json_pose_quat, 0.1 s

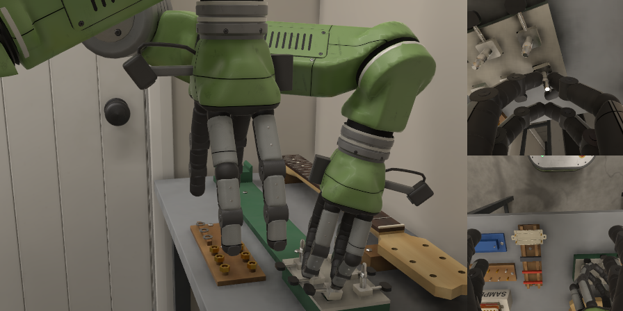R 371 -115 1055, 0 0 -100, 0 100 0, 126, tips 18 -74 147, 18 74 147, -18 74 147, -18 -74 147. L 511 -8 925, -24 7 -97, -32 -95 1, 2, tips 19 9 147, 18 -10 146, -18 -6 145, -18 6 145. Base. Camera 258 -579 1222, 23 94 -24, 97 -24 0
{"right": {"position": [0.371, -0.115, 1.055], "rotation": [0.001, 0.000, -1.000, 0.000], "gripper": 0.126, "thumb": [0.018, -0.074, 0.147], "index": [0.018, 0.074, 0.147], "middle": [-0.018, 0.074, 0.147], "ring": [-0.018, -0.074, 0.147]}, "left": {"position": [0.511, -0.008, 0.925], "rotation": [0.016, -0.979, 0.164, 0.123], "gripper": 0.002, "thumb": [0.019, 0.009, 0.147], "index": [0.018, -0.010, 0.146], "middle": [-0.018, -0.006, 0.145], "ring": [-0.018, 0.006, 0.145]}, "base": [0.000, 0.000, 0.000]}

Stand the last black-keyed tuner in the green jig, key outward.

{"right": {"position": [0.371, -0.116, 1.055], "rotation": [0.001, 0.000, -1.000, 0.001]}, "left": {"position": [0.511, -0.009, 0.923], "rotation": [0.009, -0.980, 0.165, 0.111], "gripper": 0.000, "thumb": [0.019, -0.001, 0.142], "index": [0.018, 0.005, 0.140], "middle": [-0.018, 0.004, 0.140], "ring": [-0.018, -0.005, 0.140]}}
